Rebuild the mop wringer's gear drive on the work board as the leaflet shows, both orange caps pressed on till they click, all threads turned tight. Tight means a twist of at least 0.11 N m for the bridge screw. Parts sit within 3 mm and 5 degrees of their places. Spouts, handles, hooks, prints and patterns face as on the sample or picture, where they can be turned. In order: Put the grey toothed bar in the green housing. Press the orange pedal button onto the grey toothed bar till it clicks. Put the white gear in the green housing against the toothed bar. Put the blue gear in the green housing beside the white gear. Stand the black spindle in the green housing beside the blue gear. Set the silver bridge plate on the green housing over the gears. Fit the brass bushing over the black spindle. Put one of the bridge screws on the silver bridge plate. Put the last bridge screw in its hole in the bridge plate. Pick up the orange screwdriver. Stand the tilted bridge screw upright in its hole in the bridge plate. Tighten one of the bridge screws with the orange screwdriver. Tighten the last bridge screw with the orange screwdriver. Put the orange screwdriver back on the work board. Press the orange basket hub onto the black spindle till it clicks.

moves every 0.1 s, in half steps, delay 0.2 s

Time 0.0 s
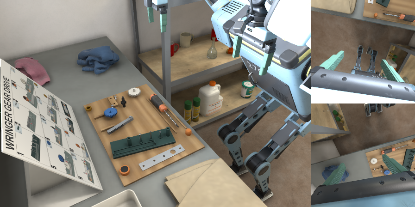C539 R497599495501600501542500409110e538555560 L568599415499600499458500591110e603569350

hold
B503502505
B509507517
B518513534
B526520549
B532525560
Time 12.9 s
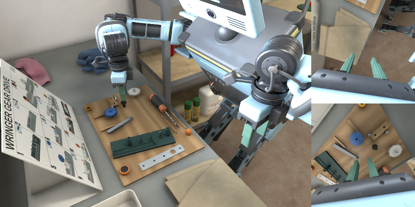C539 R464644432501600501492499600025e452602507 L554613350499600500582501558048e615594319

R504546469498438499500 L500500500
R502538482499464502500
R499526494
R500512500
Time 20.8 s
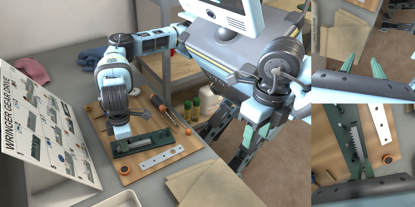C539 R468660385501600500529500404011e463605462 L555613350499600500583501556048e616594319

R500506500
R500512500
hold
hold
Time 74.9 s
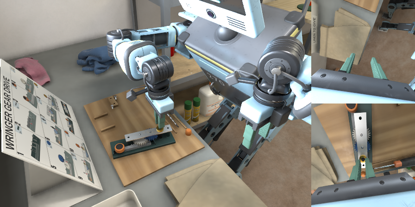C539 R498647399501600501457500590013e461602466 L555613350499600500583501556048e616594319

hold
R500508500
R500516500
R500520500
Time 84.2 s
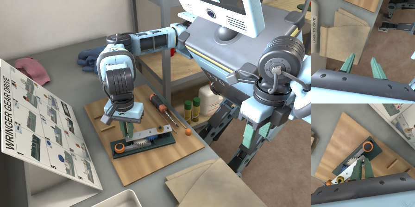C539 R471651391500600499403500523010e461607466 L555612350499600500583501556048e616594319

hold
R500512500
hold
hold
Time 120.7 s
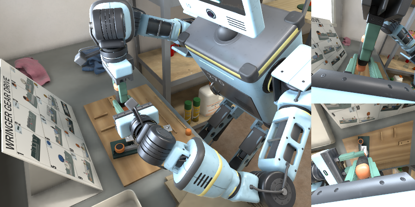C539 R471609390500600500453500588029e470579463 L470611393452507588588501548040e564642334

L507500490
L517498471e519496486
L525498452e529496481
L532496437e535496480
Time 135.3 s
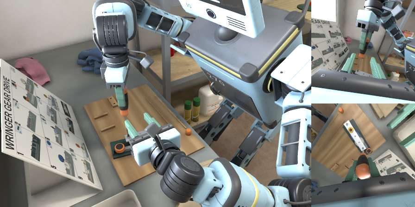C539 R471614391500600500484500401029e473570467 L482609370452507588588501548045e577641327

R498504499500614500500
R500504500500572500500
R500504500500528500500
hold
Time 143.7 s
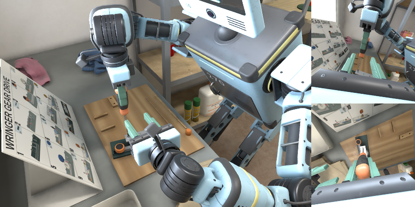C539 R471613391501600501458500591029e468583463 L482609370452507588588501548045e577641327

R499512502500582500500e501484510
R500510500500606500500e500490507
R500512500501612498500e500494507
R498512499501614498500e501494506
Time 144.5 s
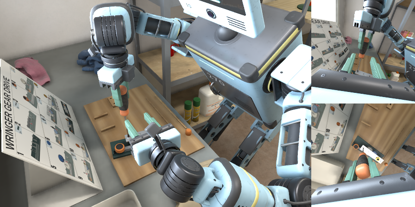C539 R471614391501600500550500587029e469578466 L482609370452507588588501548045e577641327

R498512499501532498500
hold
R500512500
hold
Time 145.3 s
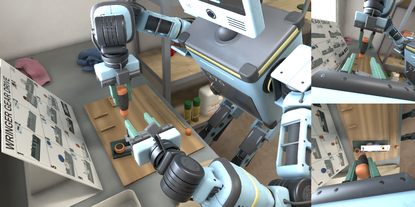C539 R471614391501600499588500548029e470576467 L482609370452507588588501548045e577641327

R500512500501526498500e501496503
hold
hold
hold
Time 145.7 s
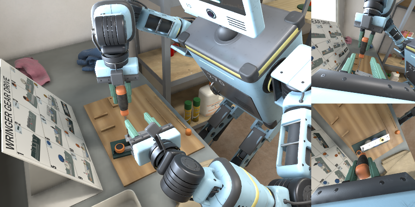C539 R471614391501600499600499508029e470574467 L482609370452507588588501548045e577641327

R500512500501548498500
R501512498501586498500
R501512498501566498500
R500512500500526500500
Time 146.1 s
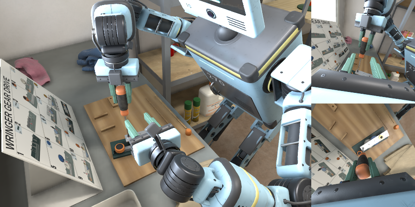C539 R471614391501600499599499485029e470574467 L482609370452507588588501548045e577641327

Re499496504
R498512499501502498500
hold
hold
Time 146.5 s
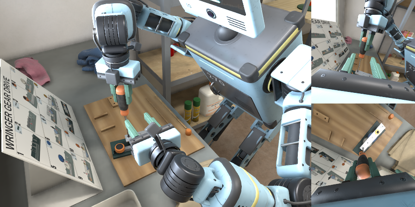C539 R471614391500600499594499467029e471572468 L482609370452507588588501548045e577641327

hold
R500512500500548500500
R501512498500586500500
R501512498501566498500e506492499
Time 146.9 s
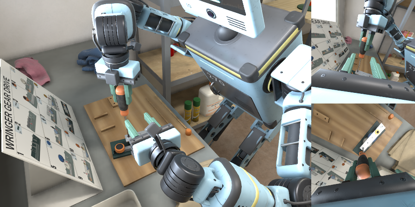C539 R471614391500600499593499463029e471572468 L482609370452507588588501548045e577641327

R498512499501526498500
hold
hold
hold
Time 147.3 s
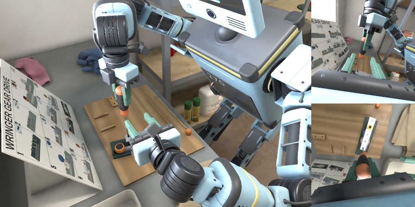C539 R471614391500600499573500432029e472570468 L482609370452507588588501548045e577641327

R501512498500532500500
R501512498500556500500
R499512497501544498500
R498512499
hold
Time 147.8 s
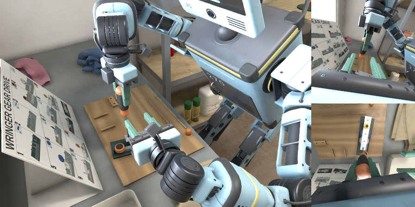C539 R471614391499600499559500419029e473569468 L482609370452507588588501548045e577641327

hold
hold
R500498500500494500500
R500486500500486500500
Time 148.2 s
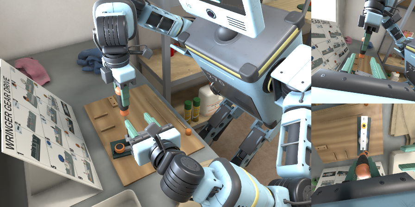C539 R471614391500600500553500415029e473569468 L482609370452507588588501548045e577641327

R504470501501488498500
R511464502500488500500e513482499
R517472504500456500500e508488503
R522486507500418500500e497500505
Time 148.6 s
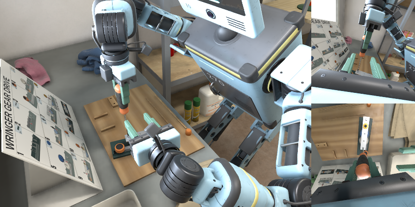C539 R471611391500600500559500419029e474569467 L482609370452507588588501548045e577641327

R526496508500400500500e489510505
R530498508500396500500e489510505
R534500511501396498500e491512503
R532500510501396498500e490516501
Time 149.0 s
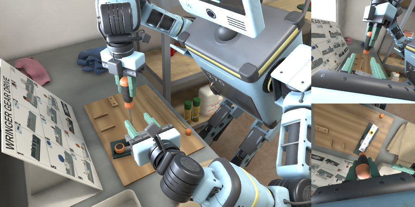C539 R476607392500600499591499458029e474568468 L482609370452507588588501548045e577641327

R532500510500396500500e491514499
R532500510500398500500e492512497
R532500510500396500500e493514496
R533500508500396500500e494514494
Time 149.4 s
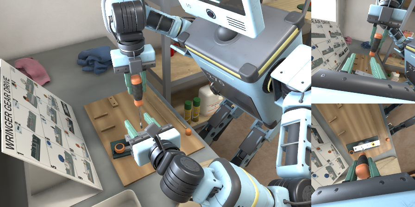C539 R483607394501600500594499533029e471571469 L482609370452507588588501548045e577641327

R535502509500396500500e494516494
R535500509500396500500e496516492
R534502511500396500500e496516492
R534500511500398500500e498514489
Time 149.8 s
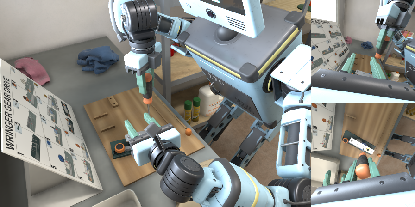C539 R490607396501600500544499590029e470574468 L482609370452507588588501548045e577641327

R534500511500398500500e502498497
R535500509500396500500e504496498
R532500510500396500500e503504492
R529506507500402500500e502500497
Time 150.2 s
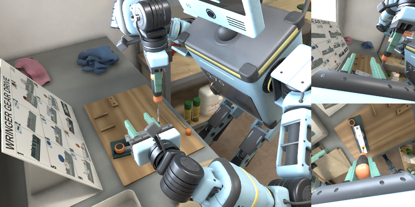C539 R497607399501600501469500595029e470576466 L482609370452507588588501548045e577641327

R521516505500428500500e502496501
R514524504500458500500e496504502
R508520503501482498500
R502508501
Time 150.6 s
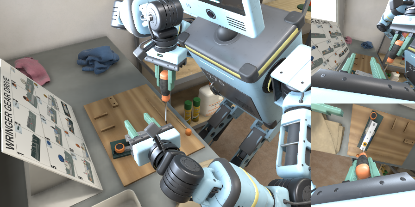C539 R503608400501600501419500559029e470576466 L482609369452507588588501548045e577641327

hold
hold
hold
R500500500
R500504500
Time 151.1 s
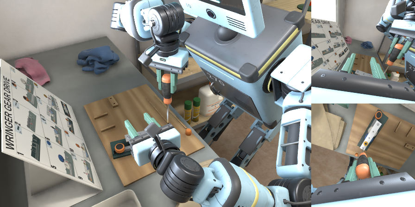C539 R504611401501600501412500548029e469577466 L482609370452507588588501548045e577641327

R500510500
R498512499499508502500
R497508501499546502500
R497506501500586500500e504480512
R497504501500606500500
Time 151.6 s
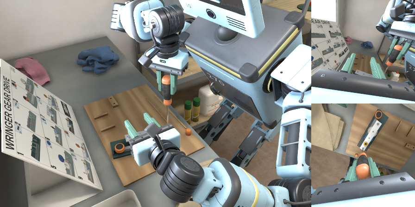C539 R504613401501600501413500550029e469578466 L482609370452507588588501548045e577641327

R500504500500610500500e509470516
R500504500502610501500
R500504500502610501500
R502504501500612500500e514468514
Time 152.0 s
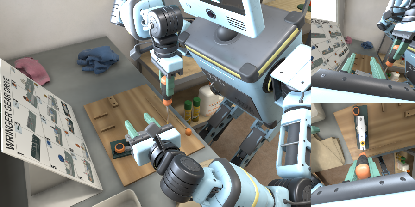C539 R504613401502600501466500594029e470573468 L482609370452507588588501548045e577641327

R502504501499612502500
R502504501500610500500e517466514
R500504500500610500500
R500504500500610500500e521466512
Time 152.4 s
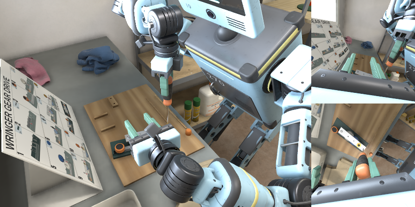C539 R504613401501600500546499589029e473566471 L482609370452507588588501548045e577641327

R500504500500608500500e516476508
R501504498500606500500e509488504
R501504498500606500500e503498499
R501504498500604500500e495508497
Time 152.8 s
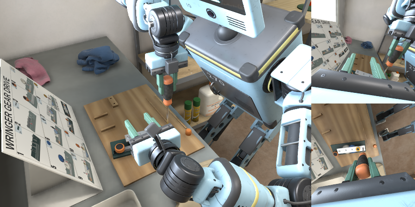C539 R504613401501600500596499529029e477560474 L482609370452507588588501548045e577641327

R500504500500604500500e496506499
R500504500498606499500e498502499
R501504498500606500500e497506498
R501504498500606500500e499502497
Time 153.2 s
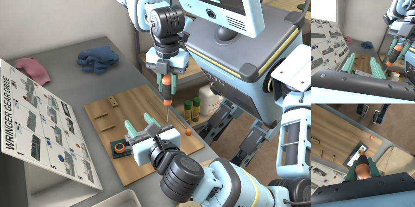C539 R505613401501600500589499454029e477560473 L482609370452507588588501548045e577641327

R501504498500604500500e499502497
R501504498500604500500e497504498
R499504497498606499500e498504496
R499504497498606499500e498504499
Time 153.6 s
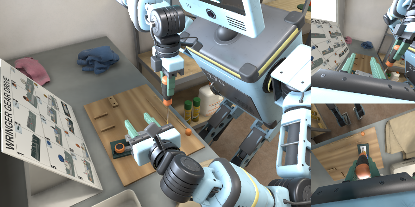C539 R505613401500600500530500405029e477560473 L482609370452507588588501548045e577641327

R499504497500606500500e503500499
R499504497499590502500
R500504500499550502500
hold
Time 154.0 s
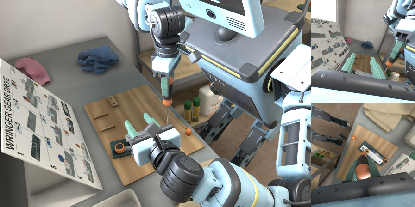C539 R505613401500600501455501411029e477561472 L482609370452507588588501548045e577641327

hold
hold
R498496499500490500500e491510499
R499490502500474500500e488514497
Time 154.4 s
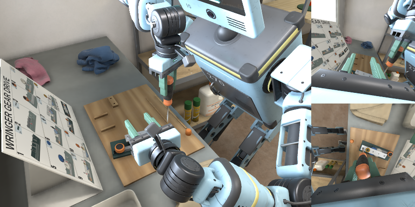C539 R505613401500600501436500423029e478559473 L482609370452507588588501548045e577641327

R499490502500438500500e483520496
R502496501500402500500e481528492
R502502501500386500500
R499502502500384500500
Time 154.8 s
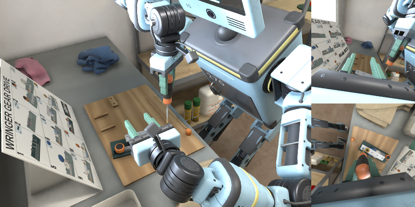C539 R505612401500600500455500411029e476562472 L482609370452507588588501548045e577641327

R499500502500384500500e482532490
R499500502500384500500
R500500500502384501500
R498500499502382501500e490530486
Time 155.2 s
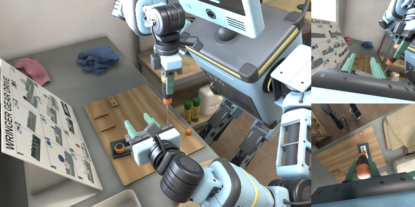C539 R505612401500600499538499408029e471570470 L482609370452507588588501548045e577641327

R498500499500382500500
R500500500500382500500
R500500500502384501500e493526488
R498500499502384501500
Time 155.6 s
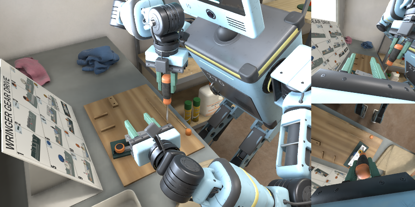C539 R504612401501600499591499459029e469577467 L482609369452507588588501548045e577641327

R498498499500382500500
R498500499501382498500e497526486
R500500500502382501500
R501500498500384500500
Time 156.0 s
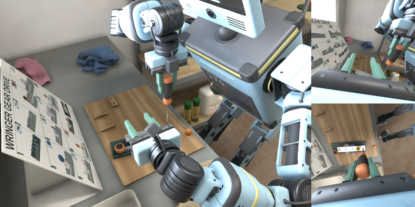C539 R504612401501600500585499553029e468583464 L482609370452507588588501548045e577641327

R501500498500384500500e500524486
R500502500500382500500
R501500498500382500500e503514488
R501500498500384500500e503508492
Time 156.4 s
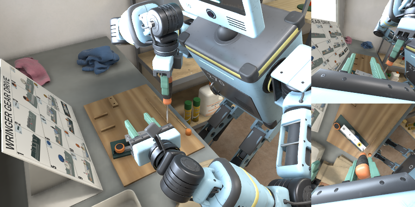C539 R504612401502600501514499599029e468588461 L482609370452507588588501548045e577641327

R500498500500384500500e502500497
R502500501500390500500e501500498
R500508500500430500500
R501514498500482500500
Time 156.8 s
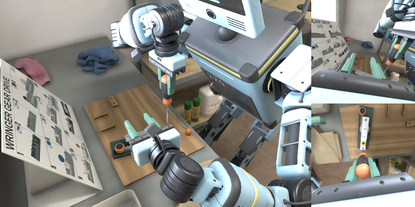C539 R504612401501600501434500575029e468591459 L482609370452507588588501548045e577641327

R500510500500546500500e496492509
R497506501500594500500e496478517
R497506501500616500500
R497506501500620500500
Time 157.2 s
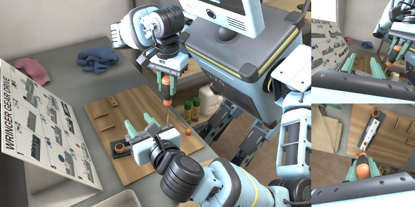C539 R504613401501600501422500563029e468590459 L482609370452507588588501548045e577641327

R500506500502622501500
R499506502502622501500e500478514
R499506502500622500500
R499506502500622500500e501470520
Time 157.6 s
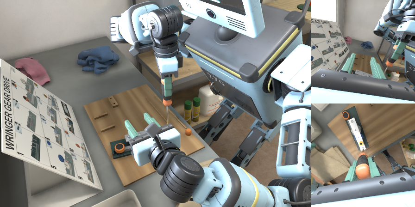C539 R504613401502600501497500600029e467586462 L482609370452507588588501548045e577641327

R500506500502622501500
R500506500502622501500
R500506500502622501500e507470514
R499506502500622500500
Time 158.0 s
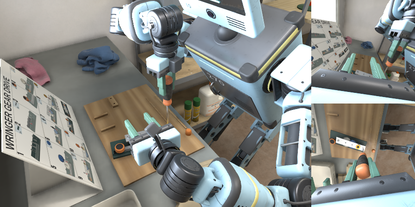C539 R504613401502600500575499566029e468580466 L482609370452507588588501548045e577641327

R499506502500622500500
R500506500500622500500e513466513
R501506498502622501500
R501504498502622501500
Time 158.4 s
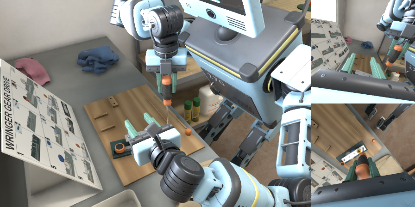C539 R504613401502600499599498483029e469574469 L482609370452507588588501548045e577641327

R500504500500622500500e518466512
R500504500500622500500
R500504500500622500500e524462511
R501504498500622500500
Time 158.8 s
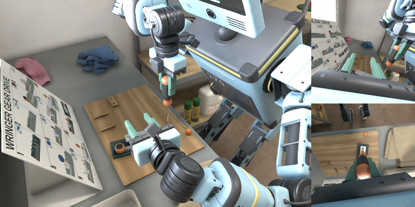C539 R505613401501600499549499413029e473567471 L482609370452507588588501548045e577641327

R501504498500620500500
R499504497500612500500e530464506
R499504497500572500500
hold
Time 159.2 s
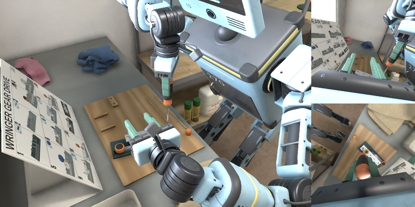C539 R505613401500600500464500407029e478559473 L482609370452507588588501548045e577641327

R500504500
R500504500500502500500
hold
hold
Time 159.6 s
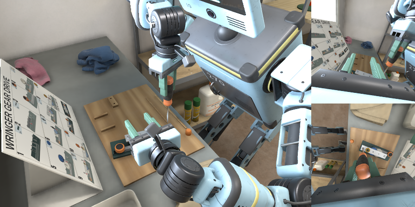C539 R505613401500600500437500423029e481556474 L482609370452507588588501548045e577641327

R500496500500490500500e489512498
R500490500500474500500
R499490502500438500500
R499496502500404500500
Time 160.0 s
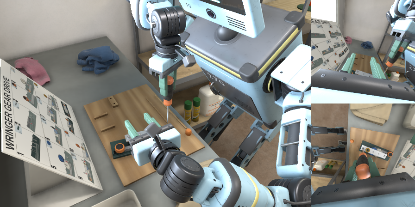C539 R505613401499600501438500421029e480557474 L482609370452507588588501548045e577641327

R499502502500386500500e475534490
R500502500500384500500
R500500500500384500500e481532489
R499500502502384501500
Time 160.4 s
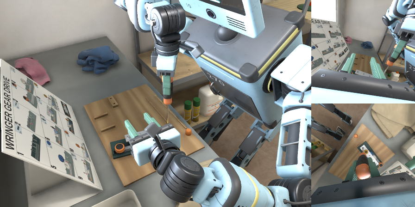C539 R505612401500600500496500400029e475563472 L482609370452507588588501548045e577641327

R499500502502382501500
R500500500501382498500e486532488
R500500500501384498500
R499500502500384500500
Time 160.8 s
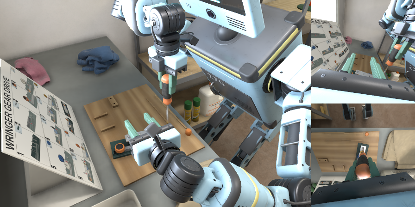C539 R505612401500600499573499432029e471571470 L482609370452507588588501548045e577641327

R498500499499382502500e489532488
R498500499500382500500
R500500500502382501500e496526485
R498502499502382501500
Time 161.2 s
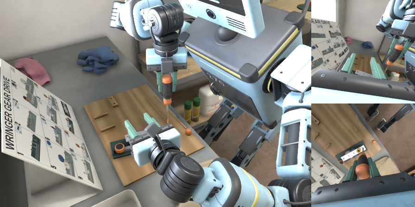C539 R504612401501600499599499512029e468578467 L482609370452507588588501548045e577641327

R498500499500382500500e498524484
R501500498500384500500
R501500498500382500500e500522486
R501500498500382500500
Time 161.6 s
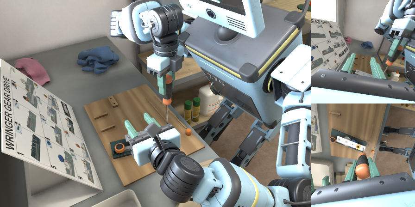C539 R504612401502600501555499584029e468584464 L482609369452507588588501548045e577641327

R501498498500382500500
R501500498500384500500e502520487
R501500498500384500500e502514489
R500502500500390500500e501508496
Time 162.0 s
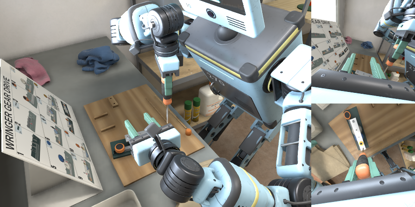C539 R504612401501600501471499596029e468589460 L482609370452507588588501548045e577641327

R500508500500430500500
R500512500500482500500
R500510500500546500500e496494509
R497508501500594500500e498484511
